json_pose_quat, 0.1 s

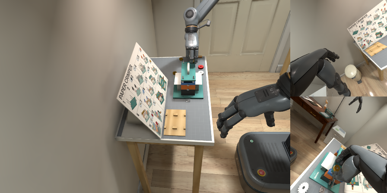R 565 -172 948, 1 10 -100, 6 99 10, 30, tips 17 23 124, 26 70 125, 6 70 125, -13 40 66. L 479 427 1159, 0 0 -100, -100 -1 0, 96, tips 17 13 122, 29 -106 123, 6 -107 125, -18 -107 121. Base. Camera 642 778 1609, 17 -70 -69, -99 -10 -14
{"right": {"position": [0.565, -0.172, 0.948], "rotation": [0.005, 0.032, 0.998, 0.048], "gripper": 0.030, "thumb": [0.017, 0.023, 0.124], "index": [0.026, 0.070, 0.125], "middle": [0.006, 0.070, 0.125], "ring": [-0.013, 0.040, 0.066]}, "left": {"position": [0.479, 0.427, 1.159], "rotation": [0.002, 0.712, -0.703, 0.001], "gripper": 0.096, "thumb": [0.017, 0.013, 0.122], "index": [0.029, -0.106, 0.123], "middle": [0.006, -0.107, 0.125], "ring": [-0.018, -0.107, 0.121]}, "base": [0.000, 0.000, 0.000]}

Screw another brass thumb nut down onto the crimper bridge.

{"right": {"position": [0.566, -0.172, 0.946], "rotation": [-0.001, -0.190, 0.982, 0.005], "gripper": 0.031, "index": [0.026, 0.071, 0.125]}}
